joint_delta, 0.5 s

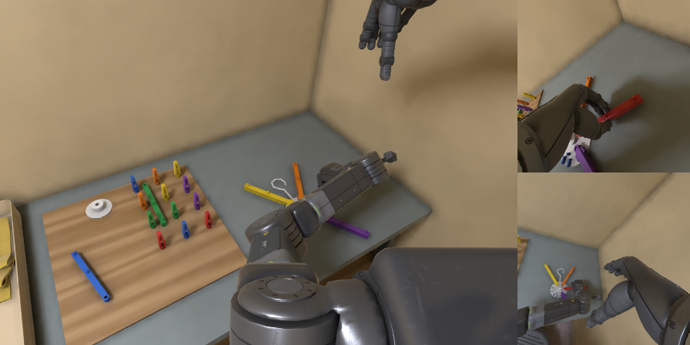R joints 126 9 -82 84 -92 98 -105, 435 43 505, -1 0 -100, 100 0 -1, 96, tips 15 -12 123, 21 106 124, 4 106 125, -13 107 122, -28 104 102. L joints 49 -1 -61 65 3 -86 85, 569 -2 27, 6 -5 -100, -86 -52 -3, 10, tips 15 -33 124, 24 -57 125, 6 -57 125, -10 -43 56, -22 -42 51. Torso joints 388. Base. Camera -97 260 741, 72 -4 -69, -2 -100 4

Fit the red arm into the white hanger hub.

L510486494464505502490490t501490497i499506498m500505498r500500500l501501501 B500500500
